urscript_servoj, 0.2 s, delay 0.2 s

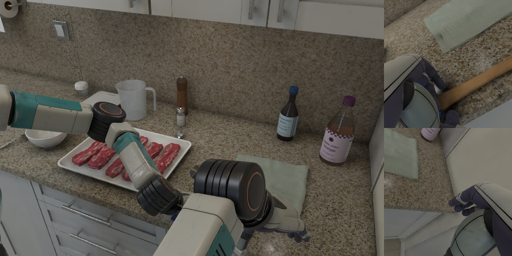R joints 87 69 -73 109 -106 69 -150, 539 -300 226, 0 0 -100, 98 18 0, 93, tips 15 -10 122, 21 103 119, 4 105 123, -13 105 119, -28 101 98. L joints 67 12 -91 95 30 -101 130, 516 -37 -3, 15 -14 -98, -71 -70 0, 19, tips 16 -22 105, 17 -74 105, 6 -36 87, -8 -32 78, -18 -32 71. Torso joints 470. Camera 282 -597 698, 31 79 -53, 93 -37 0
servoj([1.5105, 1.2065, -1.2776, 1.8939, -1.8510, 1.2109, -2.6143]) # right
rq_move(0) # right
set_thumb([0.015, -0.010, 0.122]) # right
set_index([0.021, 0.103, 0.119]) # right
set_middle([0.004, 0.105, 0.123]) # right
set_ring([-0.013, 0.105, 0.119]) # right
set_little([-0.028, 0.101, 0.098]) # right
servoj([1.1778, 0.2090, -1.5890, 1.6525, 0.5209, -1.7642, 2.2702]) # left
rq_move(204) # left
set_thumb([0.016, -0.022, 0.105]) # left
set_index([0.017, -0.074, 0.105]) # left
set_middle([0.006, -0.036, 0.087]) # left
set_ring([-0.008, -0.032, 0.078]) # left
set_little([-0.018, -0.032, 0.071]) # left
set_torso([0.470])

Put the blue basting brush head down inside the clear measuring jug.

servoj([1.5099, 1.2060, -1.2778, 1.8927, -1.8512, 1.2102, -2.6148]) # right
servoj([1.1763, 0.2081, -1.5895, 1.6490, 0.5189, -1.7612, 2.2695]) # left
rq_move(224) # left
set_thumb([0.017, -0.027, 0.104]) # left
set_index([0.017, -0.069, 0.105]) # left
set_middle([0.006, -0.037, 0.087]) # left
set_ring([-0.009, -0.031, 0.077]) # left
